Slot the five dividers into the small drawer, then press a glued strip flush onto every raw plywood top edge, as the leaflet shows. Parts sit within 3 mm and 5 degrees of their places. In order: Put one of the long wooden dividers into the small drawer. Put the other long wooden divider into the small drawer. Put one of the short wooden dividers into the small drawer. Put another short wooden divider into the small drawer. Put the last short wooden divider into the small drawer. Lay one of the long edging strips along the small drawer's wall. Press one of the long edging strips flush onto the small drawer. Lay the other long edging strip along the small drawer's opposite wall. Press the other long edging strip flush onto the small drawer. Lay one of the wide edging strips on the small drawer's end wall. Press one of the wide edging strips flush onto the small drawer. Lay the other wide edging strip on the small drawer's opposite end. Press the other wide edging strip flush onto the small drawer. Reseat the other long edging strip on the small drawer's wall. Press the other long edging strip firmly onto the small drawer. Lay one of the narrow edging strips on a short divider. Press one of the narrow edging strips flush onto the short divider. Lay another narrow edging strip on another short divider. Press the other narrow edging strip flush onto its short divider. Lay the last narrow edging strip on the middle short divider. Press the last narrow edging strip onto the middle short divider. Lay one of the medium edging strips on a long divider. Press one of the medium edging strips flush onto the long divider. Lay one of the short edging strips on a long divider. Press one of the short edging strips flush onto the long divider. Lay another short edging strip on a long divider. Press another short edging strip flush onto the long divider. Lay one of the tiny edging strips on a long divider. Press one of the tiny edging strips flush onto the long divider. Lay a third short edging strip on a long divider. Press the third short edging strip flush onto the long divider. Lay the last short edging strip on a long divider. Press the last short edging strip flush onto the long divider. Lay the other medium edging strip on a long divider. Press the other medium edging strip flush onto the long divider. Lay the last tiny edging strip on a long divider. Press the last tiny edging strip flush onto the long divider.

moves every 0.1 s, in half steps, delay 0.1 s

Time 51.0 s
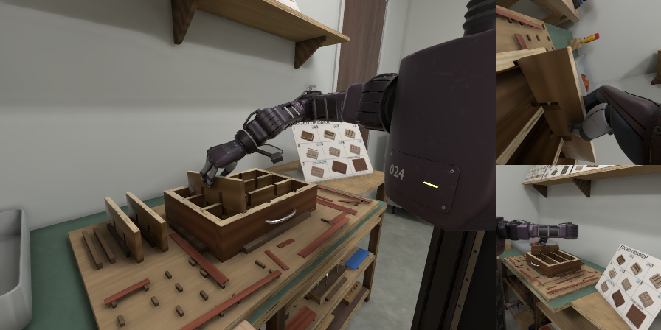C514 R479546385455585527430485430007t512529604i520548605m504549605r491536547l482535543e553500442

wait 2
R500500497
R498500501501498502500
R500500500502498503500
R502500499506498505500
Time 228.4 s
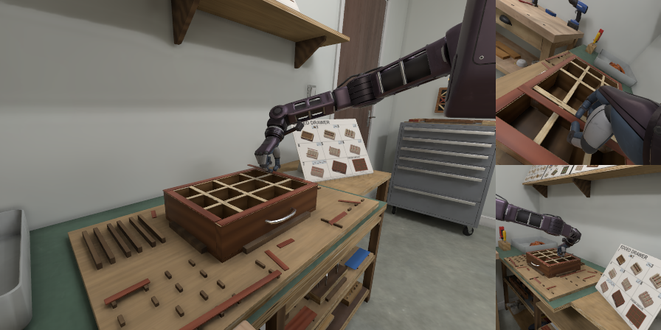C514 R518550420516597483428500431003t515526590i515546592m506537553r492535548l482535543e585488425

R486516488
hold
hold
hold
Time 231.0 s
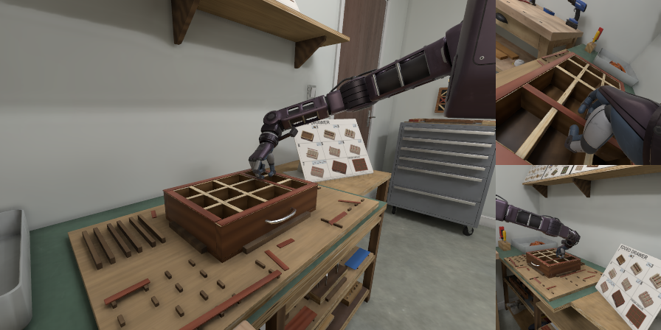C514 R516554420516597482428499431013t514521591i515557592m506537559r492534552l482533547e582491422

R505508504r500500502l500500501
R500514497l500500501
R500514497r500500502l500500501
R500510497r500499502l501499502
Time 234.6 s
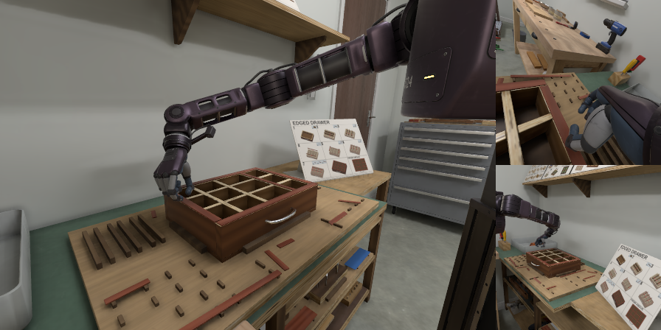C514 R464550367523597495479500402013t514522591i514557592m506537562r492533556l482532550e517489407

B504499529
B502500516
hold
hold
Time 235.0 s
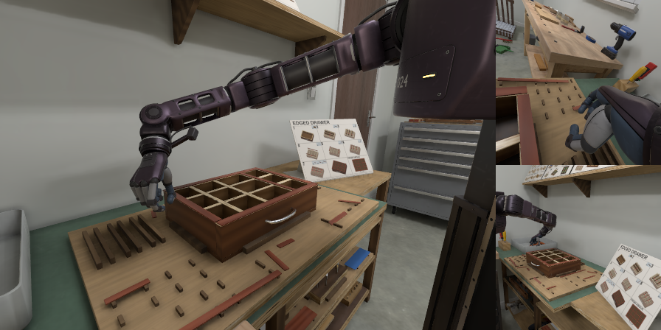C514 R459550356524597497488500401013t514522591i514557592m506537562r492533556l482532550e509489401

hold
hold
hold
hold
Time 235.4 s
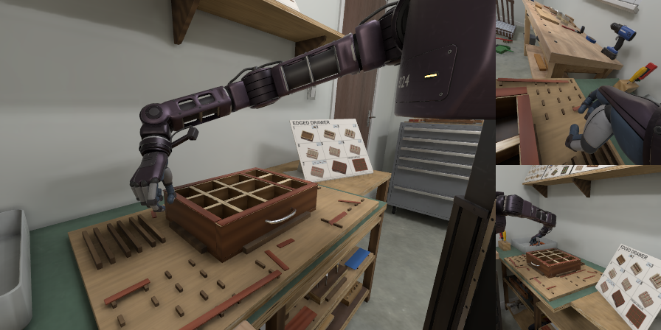C514 R459550357524597497488499401013t514522591i514557592m506537562r492533556l482532550e509489401

hold
R512500489500494500500
R523500477501486502500
R539502462501476502500
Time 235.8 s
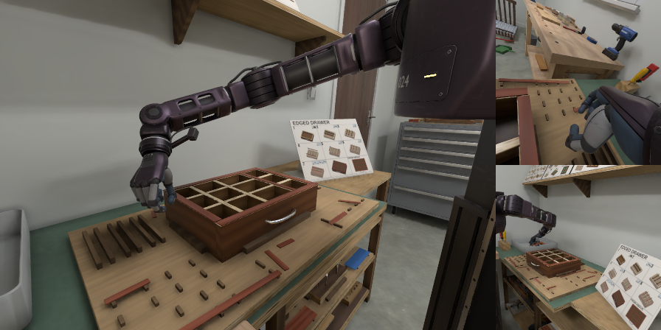C514 R460550355524597497490499400013t514522591i514557592m506537562r492533556l482532550e509489401

R552502448500468503500
R567506435500458503500
R577508426501452504500
R582512419499448506500e490504473
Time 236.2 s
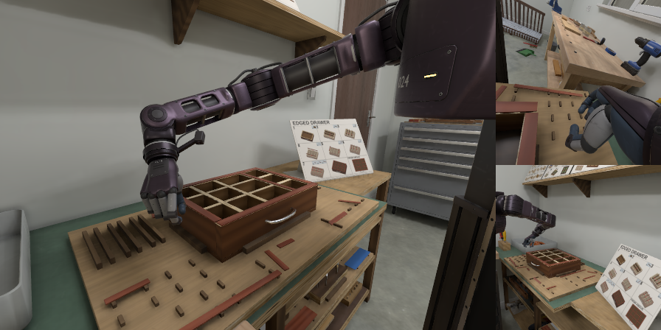C514 R471551345522598503515500401013t514522591i514557592m506537562r492533556l482532550e509490400

R582518419498448504500
R579532422498450504500
R574544428500454503500
R558556444500464503500
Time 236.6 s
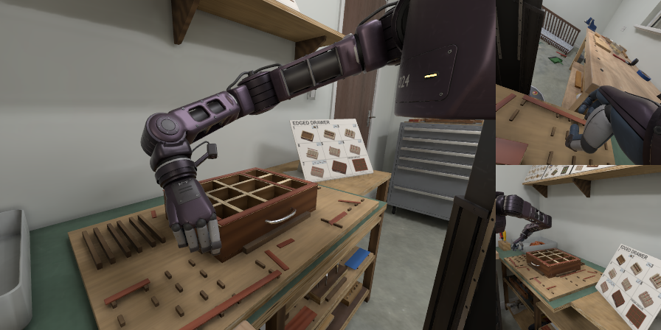C514 R487556329516598509548500412013t514522591i514557592m506537562r492533556l482532550e507492393

R539562462498474501500
R520554481
R509540491500496500500e505518479
R503522498e501506492
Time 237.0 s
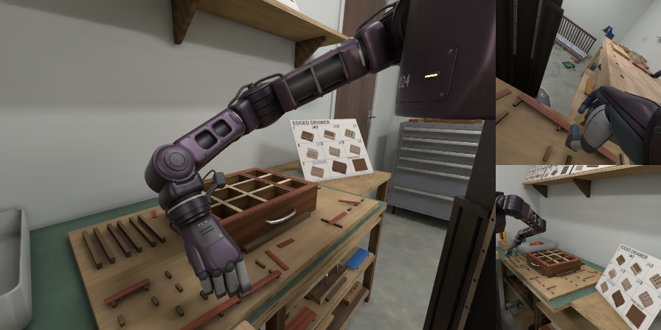C514 R494567323514598511561500421013t514522591i514557592m506537562r492533556l482532550e508500383

R502508499
hold
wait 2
R501510502
R500520503
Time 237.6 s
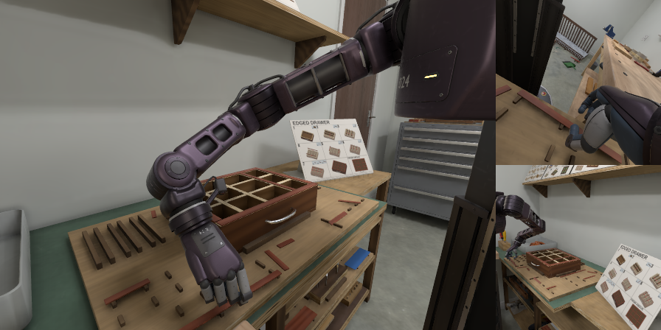C514 R494570323514598511561500421013t514522591i514557592m506537562r492533556l482532550e508501382

R501524502
R500522500
R502516499
R502508499498500501500
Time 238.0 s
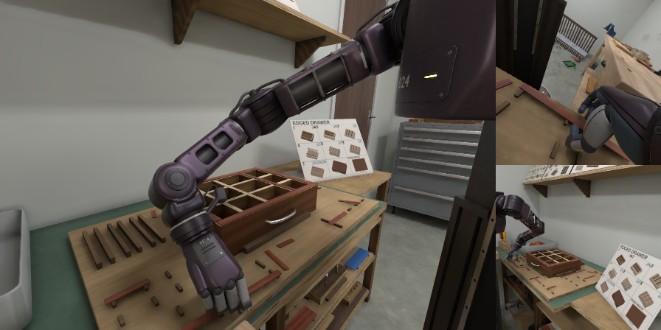C514 R494574323514598511561500421013t514522591i514557592m506537562r492533556l482532550e509503380

hold
hold
hold
Rt500504500i500495500
hold
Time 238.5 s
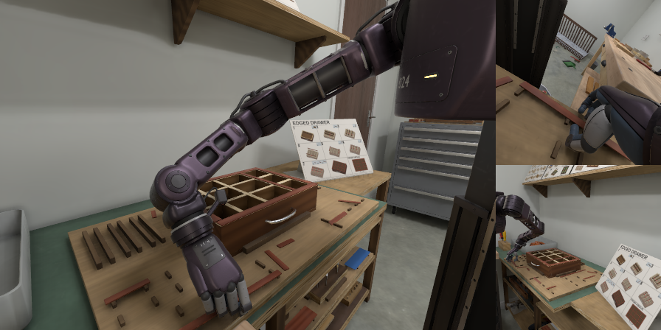C514 R494575323514599510561500421012t514522591i514556592m506537562r492533556l482532550e509504380

Rt500504500i500495500
Ri501495500
Rt500502500i501495500
Rt500497500i501495500
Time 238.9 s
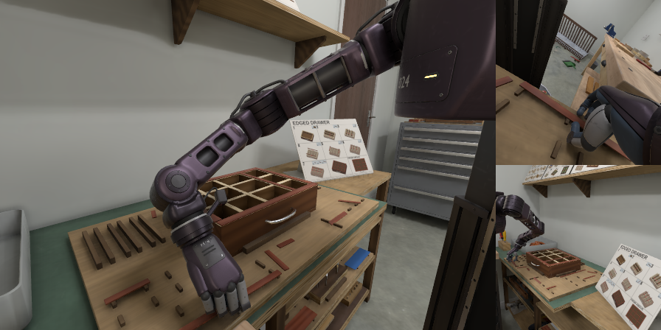C514 R494575323514599510561500421004t514526591i515550592m506537562r492533556l482532550e509504380

Ri500495500
Ri500495500
Rt500501499i500499499
Rt501505499i501497498m500500499r500501498l500501499
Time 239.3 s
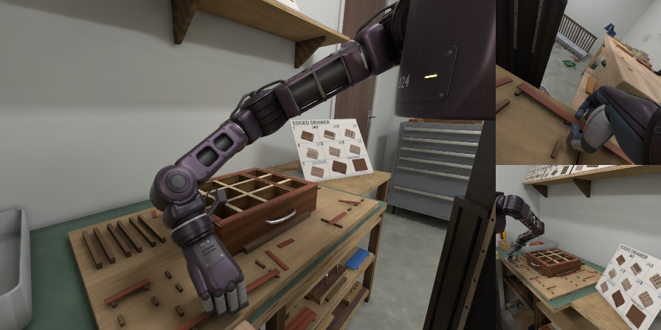C514 R494575323514599510561500421005t514523591i516545592m506537562r492533556l482532550e509504380

Rt500505500i500498499m499500501r500500499l500501500
Rt500501499i500498499
Rt500503498i501495497m500500499r500500499l500500499
Rt500504497i501494496m500500497r500500497l500500498
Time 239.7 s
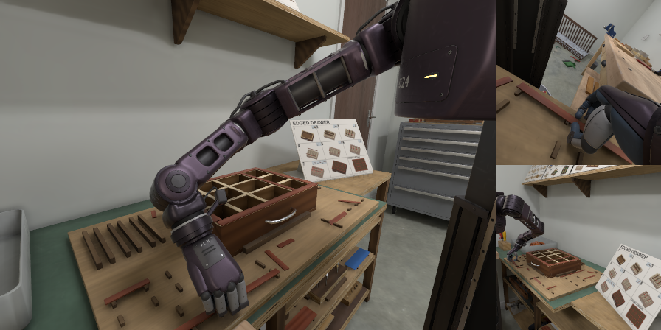C514 R494575323514599510561500421004t514525591i516545592m505537562r492534555l482533549e509504380

R502496499i501494497
R502486499t500505498m500500497l501500498
R500474500m500500497r500500498l501500498
R499464498r500500498
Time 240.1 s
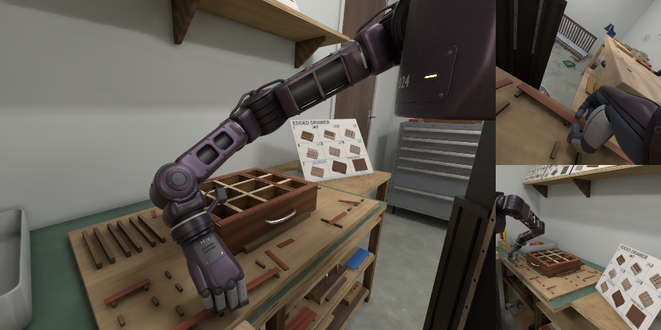C514 R494573323514599510561500421003t514525591i516545592m505537559r492534552l483533547e509503381

R500462497
R503464498m500500498r500500498l500500498
R503472500
hold
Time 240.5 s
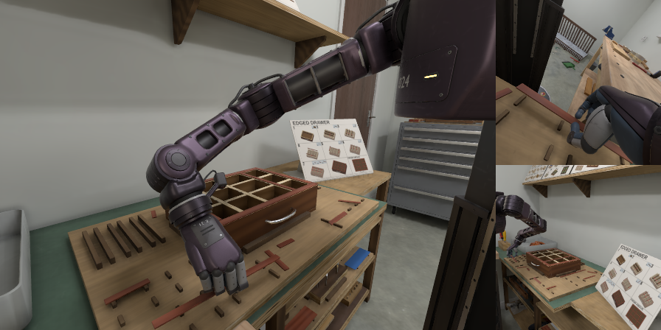C514 R494565323513599510561500421003t514525591i516545592m505537556r492533550l483533545e508499385

Rm500500498r499501498l500501499
hold
hold
Rm500501498r500501499l500501499
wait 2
R501480502500504500500e493480510
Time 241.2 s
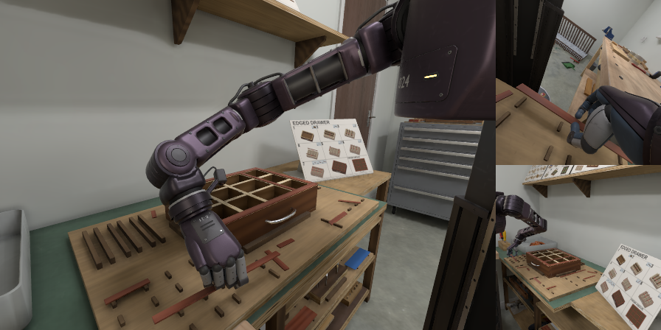C514 R494565323514599510561500421004t514525591i516545592m505538552r492535547l482535543e508499385

R499458508500508500500e493470527
R492442530500522500500
R485440552500538500500
R481450573502550499500
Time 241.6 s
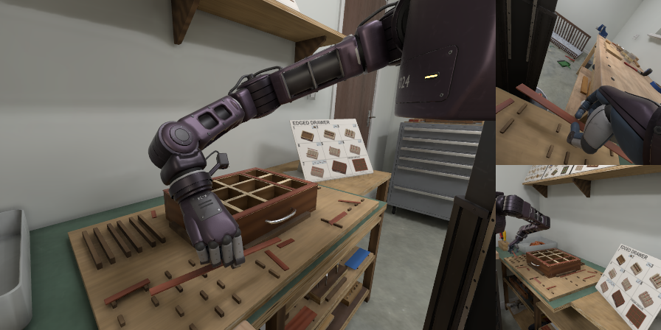C514 R493557327514599509553500415004t514525591i516545592m505538552r492535547l482535543e507494390

R479464584502558499500
R478480587502560499500e548478598
R480486586500562500500e553478592
R480492586500562500500e556482583
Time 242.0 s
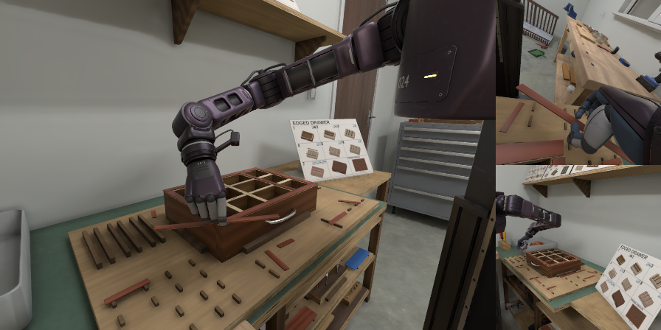C514 R488550344517598503515500401004t514525591i516545592m505538552r492535547l482535543e514489410

R480498586500562500500e558484574
R478500587500562500500e556482565
R479500584500560500500
R479500584502560499500
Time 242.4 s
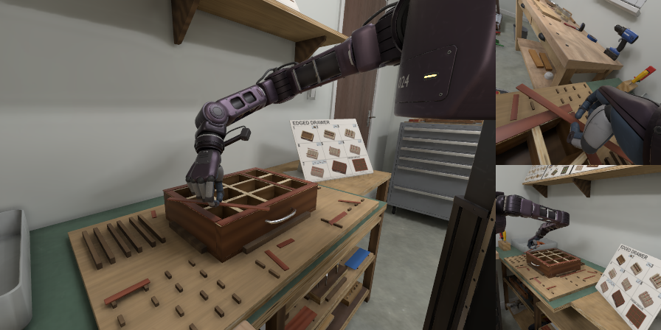C514 R484550361517598495472500404004t514525591i516545592m505538552r492535547l482535543e526485426

R479500584502560499500
R481502580500556500500
R484508570500550500500
R489516550500536500500
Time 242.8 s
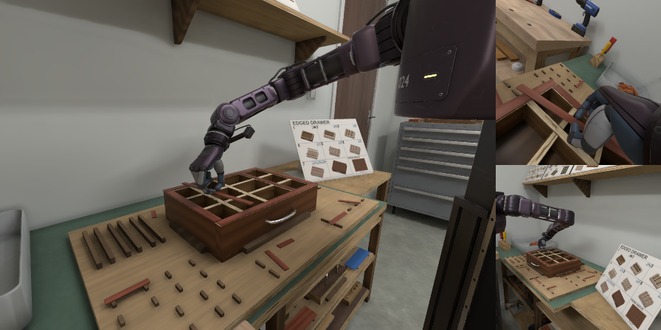C514 R479550380514598488434500425004t514525591i516545592m505538552r492535547l482535543e539482436

R494522529500522500500
R498516511500510500500
Rt500506497r500501500
hold
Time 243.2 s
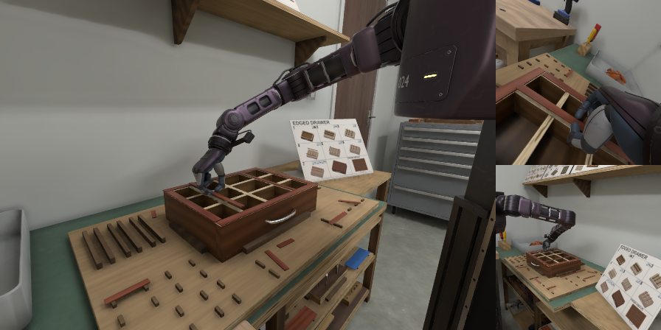C514 R478553384513598486426500433004t514525591i516545592m505538552r492535547l482535543e540483437

hold
hold
R500504497
R502510499501502502500
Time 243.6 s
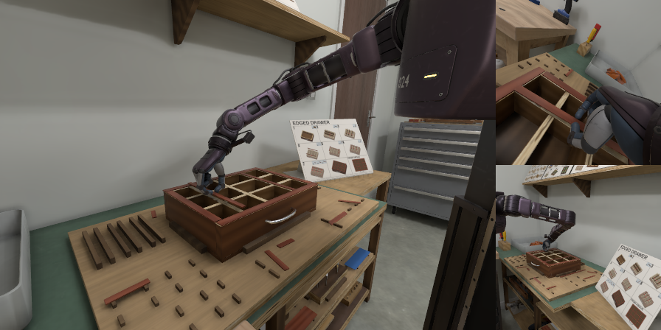C514 R478553384513598486426500433004t514525591i516545592m505538552r492536547l482535543e541483437

R502512499
R502508499
R500506497
R500506497
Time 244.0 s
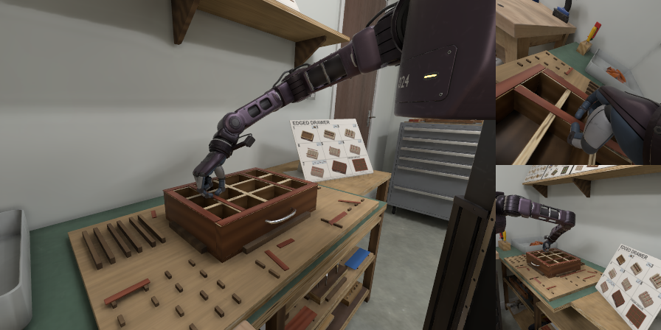C514 R478556384512598487425500433004t514525591i516545592m505538552r492536547l482535543e540484436

R500506497
R502508499
hold
R502506499t501504498i501495498
R502502499t500501499i500498499
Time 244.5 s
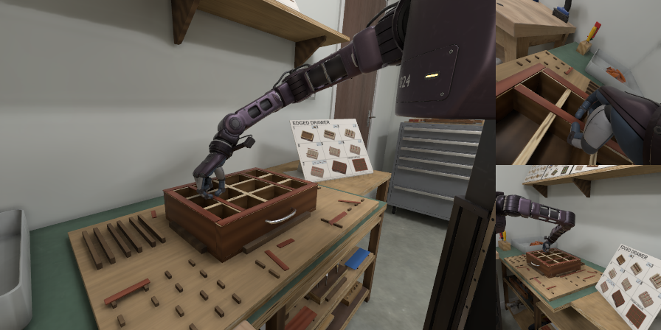C514 R478556384512598486425500433004t514525591i516546592m505538552r492536547l482535543e540484436

R502500499t500499500i500501500
Rt500496500i500503500
R502496499t499494500i499505500e498492501
R505490504t500494500i499512499m500499504r500500501l500499503
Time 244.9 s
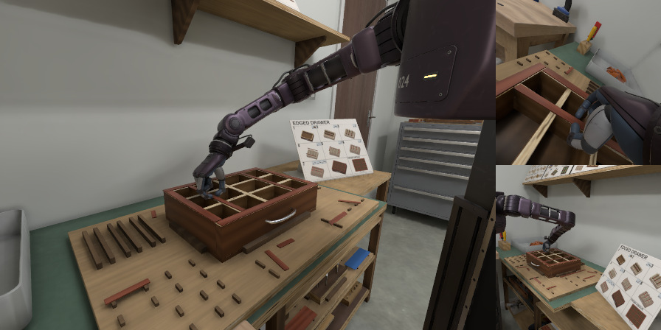C514 R478556384512598487425500433007t514523591i516547592m505538552r492536547l482535543e540484436

R510484510t500499500i499509500m500499505r500498505
R517488520i499506500m500500505r500499504l500498505
R518494522m500500505l500499503
R515504514t500501500m500500505r500500502l500500502
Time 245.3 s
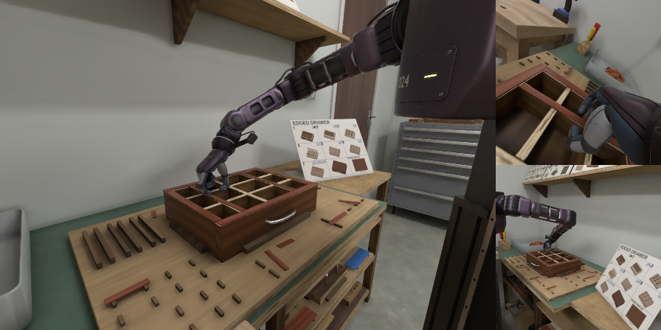C514 R481554387512598487425500433014t514521591i514557592m505537557r492534551l482533547e543482438

R507510503m500499504l500500501
R502512499r500500502l501499502
R499514498l501499502
R500512497r500500502
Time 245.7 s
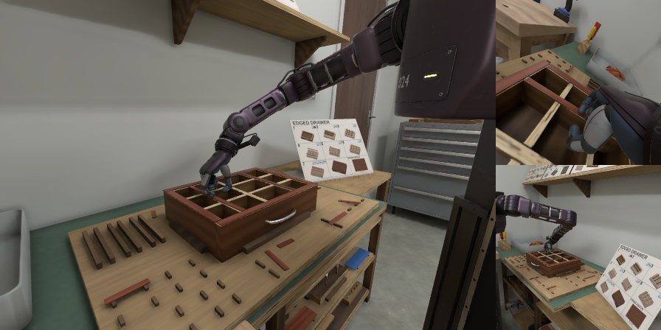C514 R482556388512598486425500433013t514521591i514557591m505536562r492534553l482533549e544482439

R502510499
hold
Ri499502502
hold
Ri499503503
hold
R500500497i499502502
R499486496
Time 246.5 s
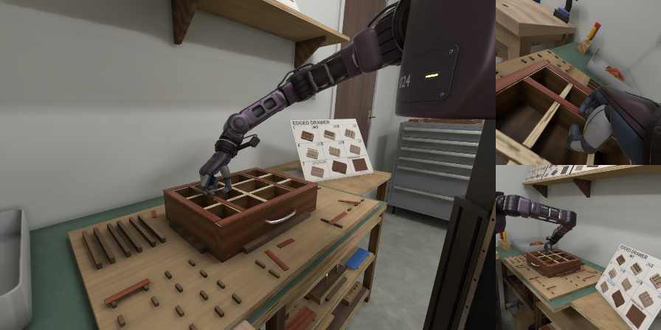C514 R482556388511598486425499433012t514521591i515556590m505536562r492534555l482532550e544483439

R492484489i499502502
R483492480
R485508479i500499500
R492518486501500502500i500499499
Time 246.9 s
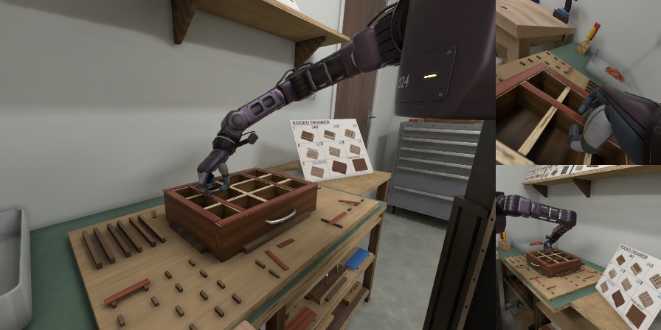C514 R480554387512598487425500433013t514521591i514558592m505536562r492534555l482532550e543482438

R499518496
hold
hold
hold
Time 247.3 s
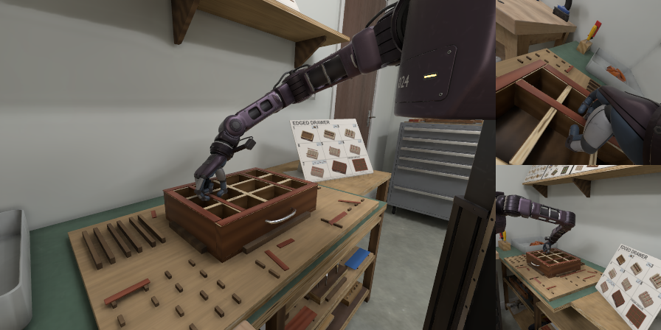C514 R479557385511598487425500433013t514521591i514557592m505536562r492534555l482532550e541484437

Rt501505500i501495500
hold
Ri501495500
Ri500495500
Rt500501500i500495500
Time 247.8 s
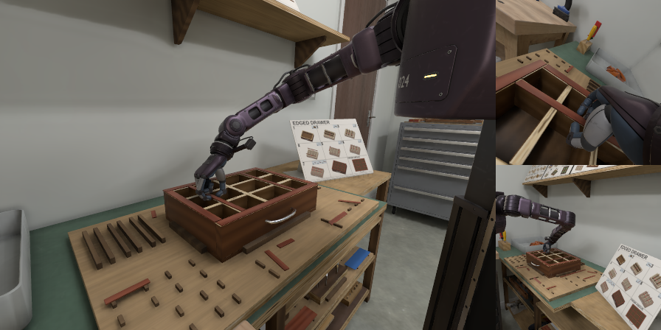C514 R479557385511598487425500433006t515525591i515553592m505536562r492534555l482532550e541484437

Rt499497500i500495500
Rt500500499i501498499
Rt501508495i502491494m500500499r500500499l500501499
R502500499t502518490i503485488m500500497r500500498l500500498
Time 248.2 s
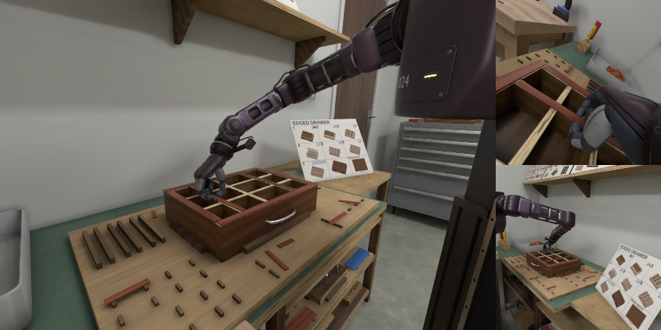C514 R479557385511599487425500433005t514525591i515549592m505536562r492534555l482532550e541484437

Rt503521487i505480484
Rt501511495i502489493m500500499
Rt500499500i499500500m500500502r500500501l500500501
Rt500496500i500502500m500500502
Rt500494501i500504500m500500502
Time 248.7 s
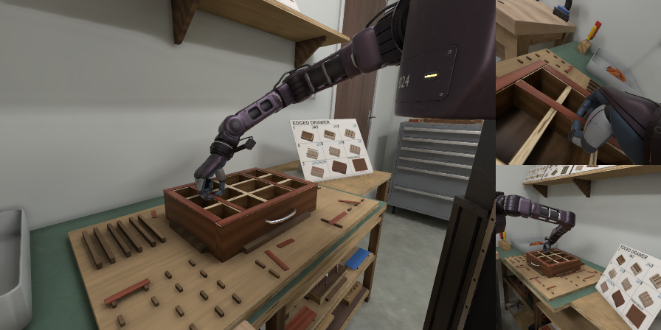C514 R479557385511599487425500433002t515528589i515549592m505536560r492534553l482532549e541484437

Rt499492502i499508500r500500501
Rt499497501i499507500r500500501l500500501
hold
Ri500501500
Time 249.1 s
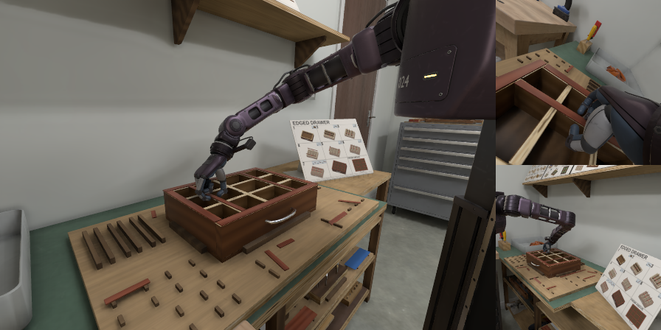C514 R479557385511598487425500433013t514521591i515556592m505536562r492534555l482533550e541484437

R500492497
R500482497m500500501
R500476497
R502474499
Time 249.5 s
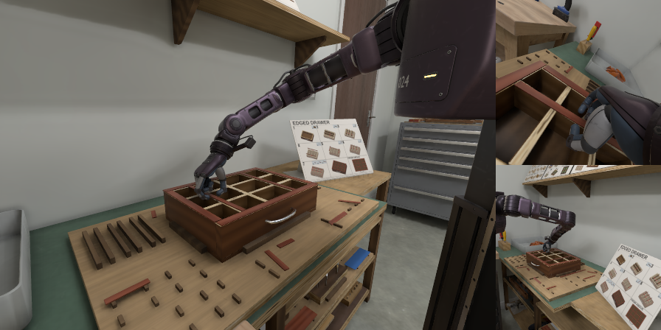C514 R479556385511598487425500433012t514522590i514557592m505536562r492534555l482532550e541483437

R502480499
hold
Rt501499500
hold
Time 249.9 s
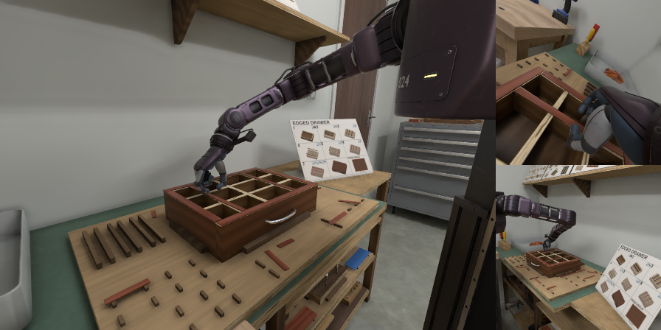C514 R479552385511599487425500433012t514522590i514557592m505536563r492534555l482532550e542482438

hold
hold
R511500485t499497501i499503500e498492501
R525498470
R544498451500498500500t499498500
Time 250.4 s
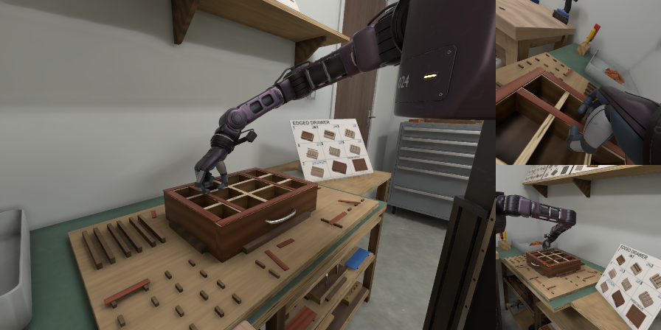C514 R481552383511599487425500433016t514519591i514559592m505536563r492534555l482532550e542481438

R558500439
R561500434500498500500
R559502438
R539512458500498500500
